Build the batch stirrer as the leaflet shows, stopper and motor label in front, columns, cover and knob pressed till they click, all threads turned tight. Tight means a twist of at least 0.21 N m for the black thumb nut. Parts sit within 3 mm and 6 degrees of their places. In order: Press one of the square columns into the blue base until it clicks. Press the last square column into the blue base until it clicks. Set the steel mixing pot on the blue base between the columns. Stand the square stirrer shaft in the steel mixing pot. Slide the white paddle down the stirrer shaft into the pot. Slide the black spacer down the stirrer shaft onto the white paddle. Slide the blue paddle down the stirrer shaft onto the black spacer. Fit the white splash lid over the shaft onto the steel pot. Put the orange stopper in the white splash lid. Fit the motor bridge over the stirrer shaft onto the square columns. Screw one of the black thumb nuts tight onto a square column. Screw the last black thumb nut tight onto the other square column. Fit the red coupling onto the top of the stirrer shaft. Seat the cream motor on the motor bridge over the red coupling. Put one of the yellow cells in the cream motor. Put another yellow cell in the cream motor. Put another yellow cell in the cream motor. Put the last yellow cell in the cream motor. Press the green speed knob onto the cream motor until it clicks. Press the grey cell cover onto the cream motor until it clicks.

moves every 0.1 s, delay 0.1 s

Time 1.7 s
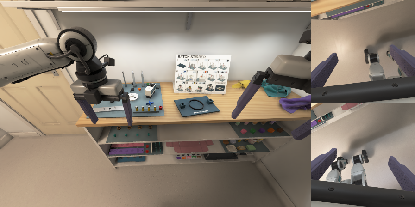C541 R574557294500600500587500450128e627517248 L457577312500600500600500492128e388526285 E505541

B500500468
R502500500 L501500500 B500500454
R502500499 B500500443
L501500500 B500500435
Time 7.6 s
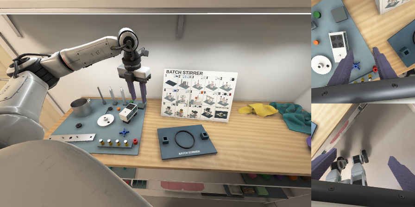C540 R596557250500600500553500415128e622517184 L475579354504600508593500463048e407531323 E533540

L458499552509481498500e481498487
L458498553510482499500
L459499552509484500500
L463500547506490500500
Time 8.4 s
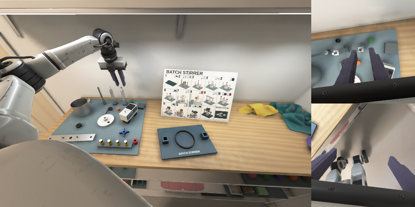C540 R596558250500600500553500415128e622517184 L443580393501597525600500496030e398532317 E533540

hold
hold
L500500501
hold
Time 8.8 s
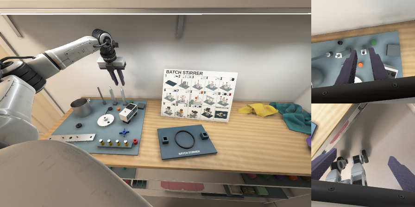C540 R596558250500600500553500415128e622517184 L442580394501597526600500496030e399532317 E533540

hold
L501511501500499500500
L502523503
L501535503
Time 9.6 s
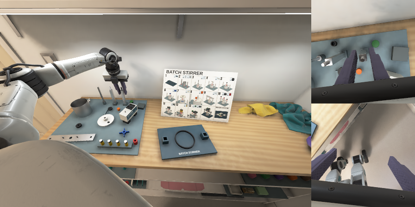C540 R596557250500600500553500415128e622517184 L442599396500597526600500497030e398536317 E533540

hold
L500500499
hold
L500500500500500500470
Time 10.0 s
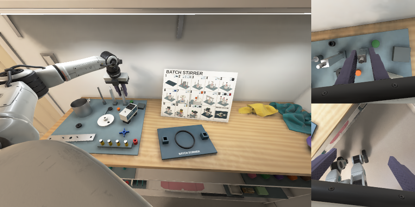C540 R596558250500600500553500415128e622517184 L442602395501597526600500497030e398537317 E533540

hold
hold
hold
hold
hold
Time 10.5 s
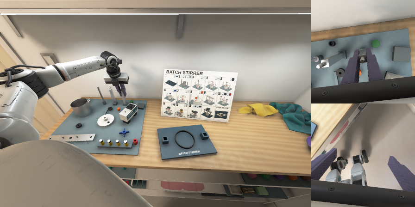C540 R596558250500600500553500415128e622517184 L442602395501597526600500497016e398537317 E533540

L500499500
L500491500
L501481500
L505476498
L512476495
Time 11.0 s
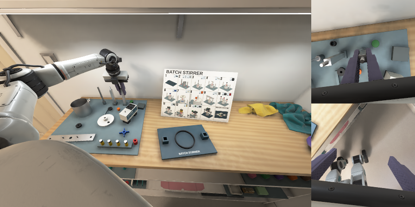C540 R596558250500600500553500415128e622517184 L442598395501597526600500497016e398536317 E533540

L526479489
L541482483500499500500e514493509
L550485478500496500500e519492512
L553488475499493500500
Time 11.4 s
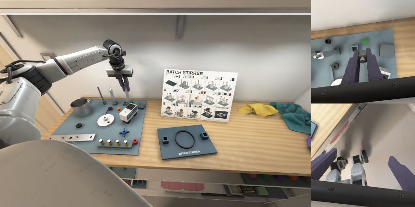C540 R596558250500600500553500415128e622517184 L454589391501596526600500497015e402534319 E533540

L554492473499490500500
L554494472500489499500
L553496471500489499500
L552496470500489500500
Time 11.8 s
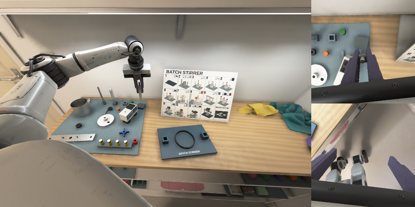C540 R596557250500600500553500415128e622517184 L477584379497597526599500512015e414532326 E533540

L553495470500491500500
L552494471500495499500
L547494474499498499500e539491505
L541495478e537493503
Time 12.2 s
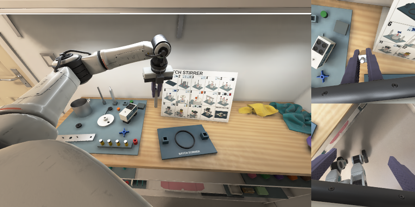C540 R596557250500600500553500415128e622517184 L501582366493596526597500524015e433530332 E533540

L531495484e527496501
L520497489
L510498495
hold
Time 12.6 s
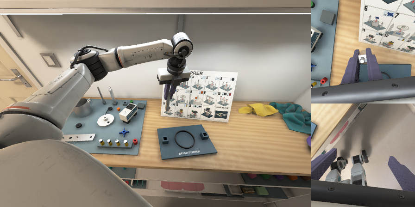C540 R596557250500600500553500415128e622517184 L515580358493597525597500525015e446528332 E533540

hold
hold
hold
B500500495
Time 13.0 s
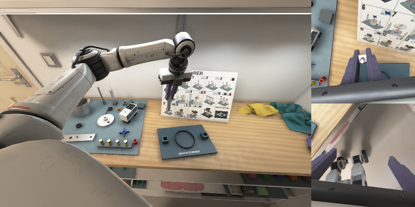C540 R596557250500600500553500415128e622517184 L516580358494597525597500525015e446528332 E533540

B500500487
B500500478
L501500499 B500500469
R500500499 B500500460
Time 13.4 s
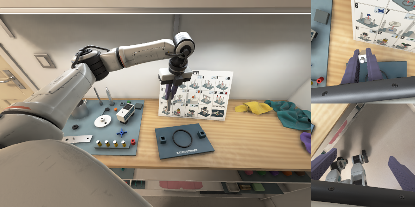C540 R596557250500600500553500415128e622517184 L516580358494597525597500525015e446528332 E533540

L501500500 B500500453
R501500499 B500500446
B500500439
L501499499 B500500434
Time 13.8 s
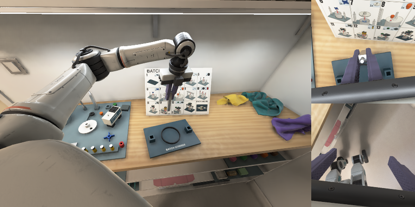C540 R597557249500600500553500415128e622517184 L516580358494597525597500525015e447528332 E533540

B500500429
B500500426
R500500499 B500500423
B500500421
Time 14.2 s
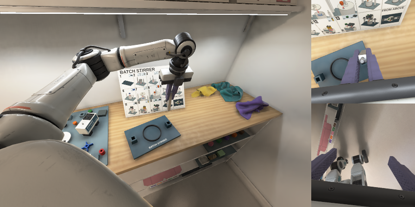C540 R597557249500600500553500415128e622517184 L516580358494597525597500525015e447528332 E533540

B500500420
B500500421
B500500423
B500500426
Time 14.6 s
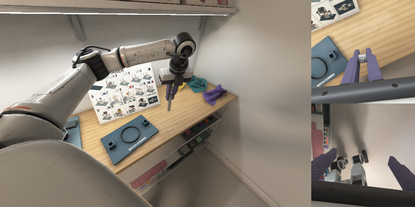C540 R597557249500600500553500415128e622517184 L516580358494597525597500525015e447528332 E533540

B500500429
B500500434
B500500439
B500500445
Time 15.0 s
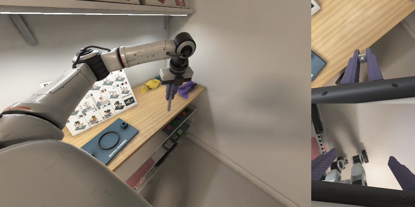C540 R597557249500600500553500415128e622517184 L516580358493597525597500525015e447528332 E533540

B500500453
R499500501 L499500500 B500500461
B500500469
L499500501 B500500477
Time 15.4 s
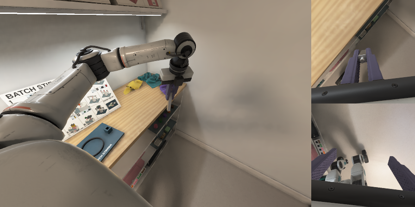C540 R597557249500600500553500415128e622517184 L516580358494597525597500525015e447528332 E533540

B500500486
R500500501 L499500500 B498500495
B489500500
B474500501
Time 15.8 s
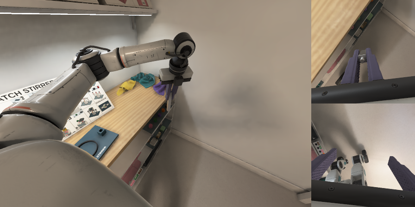C540 R596557250500600500553500415128e621517184 L516580358494597525597500525015e446528332 E533540

B461500500
B457500500
L499498499501500500500 B463500500
B476500500
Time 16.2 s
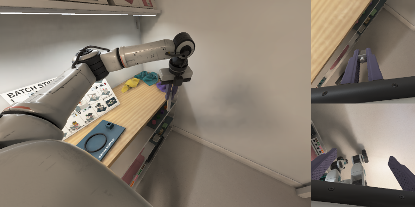C540 R597557250500600500553500415128e622517185 L516580358494597525597500525015e447528333 E533540

B492500501
B501500508
B503500519
B501500530
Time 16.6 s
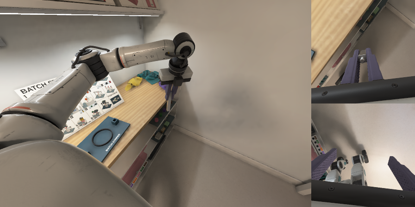C540 R596557250500600500553500415128e621517184 L516580358494597525597500525015e446528332 E533540

L498499500 B500500540
R499499500 B499500549
R500500501 B499500557
B500500563
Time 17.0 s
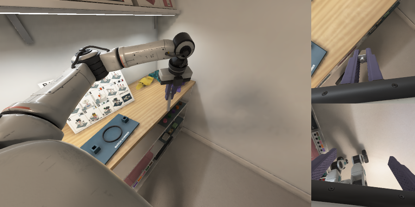C540 R596557250500600500553500415128e622517184 L515580358494597525597500525015e446528332 E533540

R499500501 L499500500 B500500569
L499500500 B500500573
B500500576
B500500577
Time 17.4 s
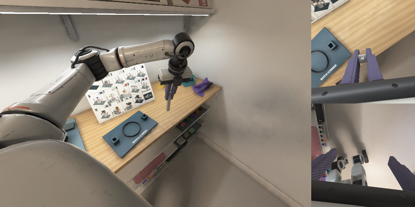C540 R596557250500600500553500415128e622517185 L515580358494597525597500525015e446528332 E533540

B500500576
B500500573
B500500569
B500500564
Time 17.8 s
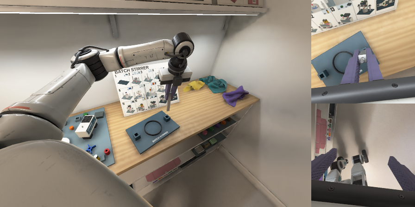C540 R596557250500600500553500415128e622517185 L515580358494597525597500525015e446528332 E533540

B500500557
B500500549
R501500499 B500500540
L501499499 B500500530
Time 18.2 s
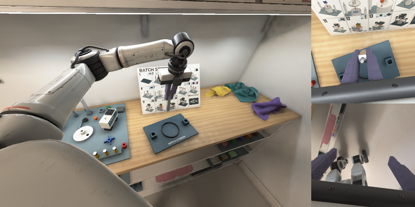C540 R596557250500600500553500415128e622517185 L515580358494597525597500525015e446528332 E533540

R500500499 B500500520
R500500499 L502500500 B500500509
L502500500
R501500499
